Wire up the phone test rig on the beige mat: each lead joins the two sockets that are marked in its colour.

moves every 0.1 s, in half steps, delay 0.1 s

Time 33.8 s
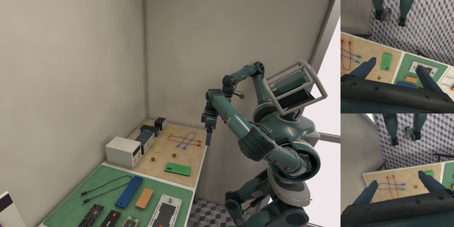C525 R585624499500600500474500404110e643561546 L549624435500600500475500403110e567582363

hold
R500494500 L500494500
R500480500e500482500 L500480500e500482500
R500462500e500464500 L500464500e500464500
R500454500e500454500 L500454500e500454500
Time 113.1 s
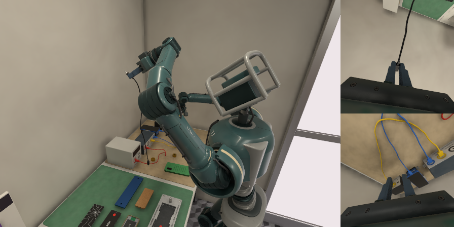C525 R513660546478594526426501433027e600613536 L460551444421558521474500403011e493548364

L558508530500506500500
L552512528500504500500
L546514528500504500500
L537512527500504500500
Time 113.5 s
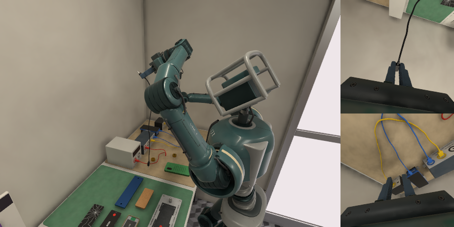C525 R513660546478594526426501433027e600613536 L471553451422557524470500405011e496546369

L530512525e515492518
L523510520501502498500
L518508516
L511506512500502500500
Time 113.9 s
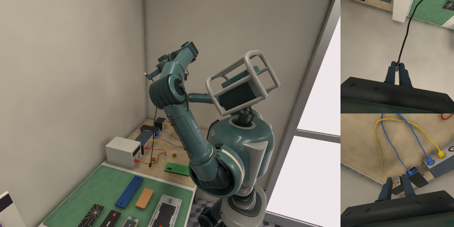C525 R513660546478594526426501433027e600613536 L477555455423558526469500405011e498545372

L506504508
hold
hold
hold
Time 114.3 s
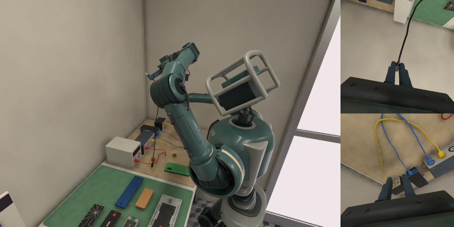C525 R513660546478594526426501433027e600613536 L477556456422558526468500405011e499545373

hold
hold
hold
hold
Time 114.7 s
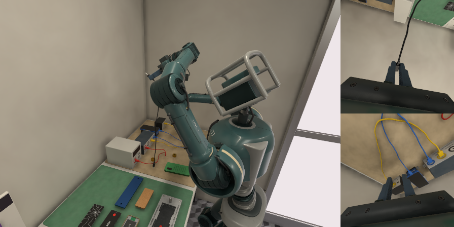C525 R513660546478594526426501433027e600613536 L477556456422558526468500405011e499545373

L500522500
L500548500
L500572500
L502586501499500497500
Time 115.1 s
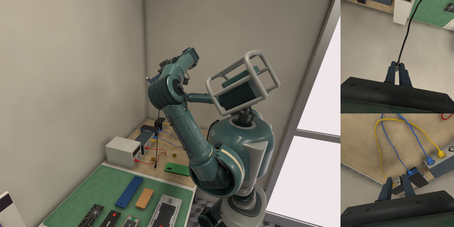C525 R513660546478594526426501433027e600613536 L477565456422557526469500405011e496546372

L509592503497500495500
L515598507497500491500e483514513
L522602510496500488500
L527604513494500485500
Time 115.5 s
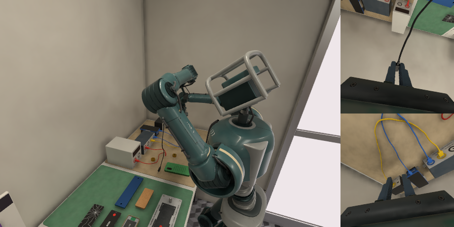C525 R513660546478594526426501433027e600613536 L480585458425562525469500405011e492549375

L531606515495500484500
L531606515495500484500
L530606516495502484500
L526606517494502481500e484532543
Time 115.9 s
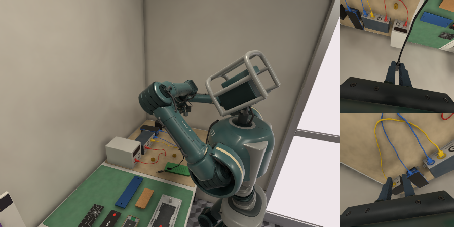C525 R513660546478594526426501433027e600613536 L486608461433571522468500405011e488555384

L520606515494500481500e484534541
L514606515494500481500
L506608515494500481500
L499608515494500481500
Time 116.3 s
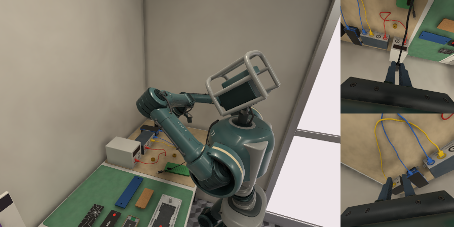C525 R513660546478594526426501433027e600613536 L489627464442579519468500405011e485561391

L492606516494500481500
L486606516494500481500
L480604515496500482500
L478602514496500482500
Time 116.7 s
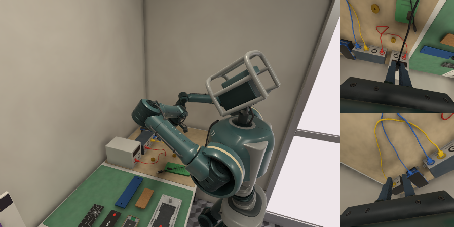C525 R513660546478594526426501433027e600613536 L486653468455588514469500405011e477578399

L473598516496500482500e478562514
L471592518495502484500e485558514
L467582516496502488500
L463574515498500493500
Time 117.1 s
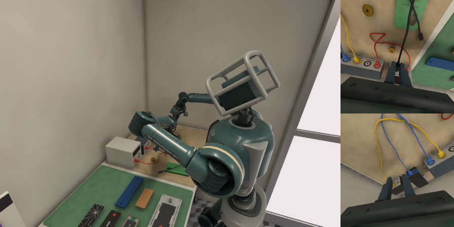C525 R513660546478594526426501433027e600613536 L480673471466593511468499405011e474591402

L459562516499500496500
L460552514
L462542513
L469534511
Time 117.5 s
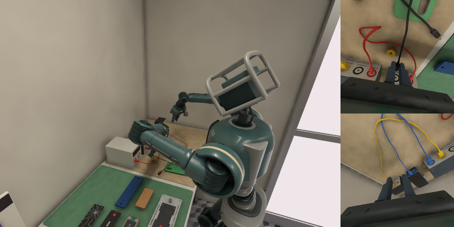C525 R513660546478594526426501433027e600613536 L472685474468594510468500405011e472600404

L481518506
L493506502
hold
hold
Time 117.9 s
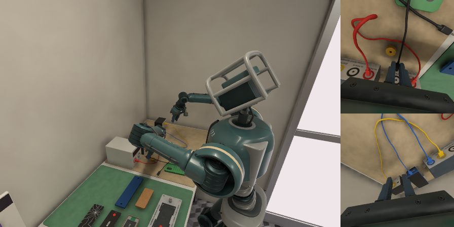C525 R513660546478594526426501433027e600613536 L469688475467594511468500405011e472602404

hold
L487496500
L475492498
L469490498
L471492499
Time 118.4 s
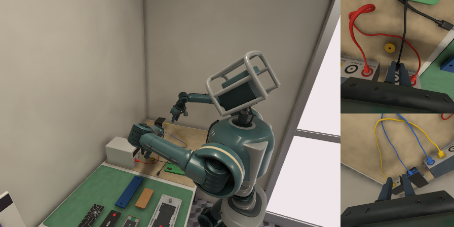C525 R513660546478594526426501433027e600613536 L466686474467594511468500405011e472602403

L478496501
L484500503
L485500506
L485500506
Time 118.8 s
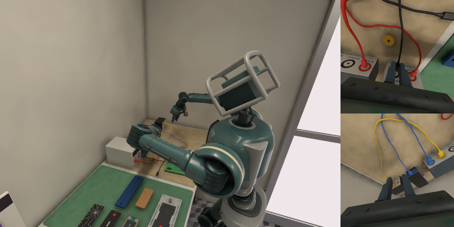C525 R513660545478594526426501433027e600613536 L461686475468594511468500405011e471602402

hold
L493500502502500501500
hold
hold
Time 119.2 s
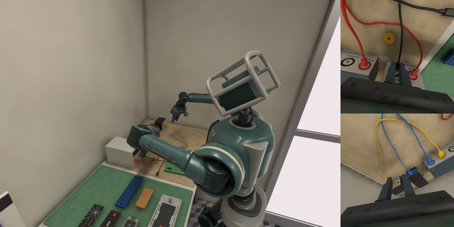C525 R513660545478594526426501433027e600613536 L461686475468594511468500405011e471602402

L488502504
L483502507501500503500
L481502506
L476502509501500504500
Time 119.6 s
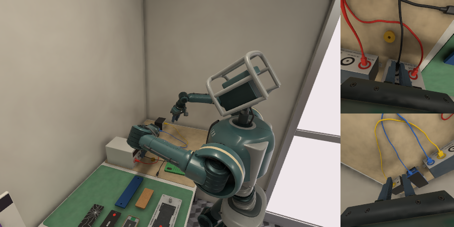C525 R513660545478594526426501433027e600613536 L460686475468594511468500405011e471603402

L473502510
L471502511503500505500
L476502509
hold
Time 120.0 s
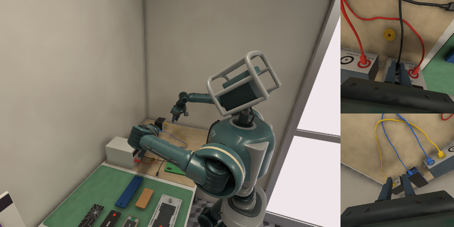C525 R513659545477594526426501433027e600613536 L459686476468594510468499405011e471603403

hold
L483502507
L491502503503500503500
L497500501502500501500
L503500499
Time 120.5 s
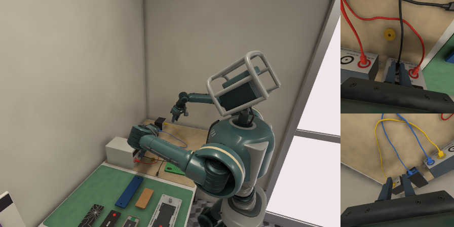C525 R513660545478594526426501433027e600613536 L459686476467594511468500405011e471603402

L504500499
hold
hold
L504500499500498500516
